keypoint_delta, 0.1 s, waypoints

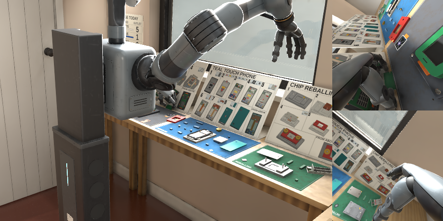R 421 230 1315, 0 100 1, 75 -1 66, 96, tips 17 -13 122, 29 106 123, 6 107 125, -18 107 121. L 38 654 2023, 26 94 23, -79 6 61, 31, tips 17 -14 109, 27 -79 110, 6 -44 75, -13 -40 66. Base. Camera 667, 1 32 95, 100 -3 0

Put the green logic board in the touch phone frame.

R501500501498499499499501499t500500500 L500500501504500496496501502t500500499i500500500m500500500r500500500 B500500500
